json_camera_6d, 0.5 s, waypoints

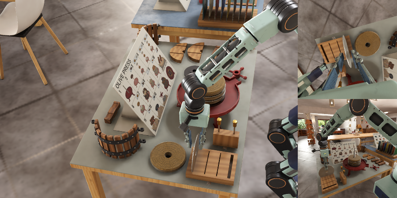R 171 162 1448, 9 72 69, -96 -12 25, 30. Base. Camera 1274, -9 -72 -69
{"arm": {"position": [0.171, 0.162, 1.448], "rotation": [-0.264, 0.686, -0.679, -0.960, -0.118, 0.254], "gripper": 0.030}, "base": [0.000, 0.000, 0.000]}

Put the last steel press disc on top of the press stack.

{"arm": {"position": [0.171, 0.162, 1.448], "rotation": [-0.263, 0.688, -0.676, -0.961, -0.123, 0.249], "gripper": 0.000}, "base": [0.000, 0.000, 0.000]}
